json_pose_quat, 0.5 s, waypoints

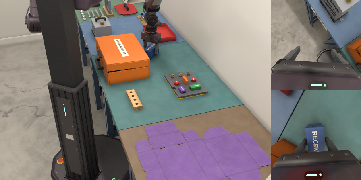R 479 -194 835, 0 0 -100, -12 -99 0, 64. L 338 337 969, 34 0 -94, 0 -100 0, 110. Base. Camera -1229 -908 1817, 74 36 -57, 42 -91 -3
{"right": {"position": [0.479, -0.194, 0.835], "rotation": [0.000, 0.998, -0.060, 0.000], "gripper": 0.064}, "left": {"position": [0.338, 0.337, 0.969], "rotation": [0.001, 0.985, -0.001, 0.172], "gripper": 0.110}, "base": [0.000, 0.000, 0.000]}

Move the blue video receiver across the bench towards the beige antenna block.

{"right": {"rotation": [0.001, 0.998, -0.065, 0.000], "gripper": 0.009}, "left": {"rotation": [0.002, 0.985, -0.001, 0.170]}}
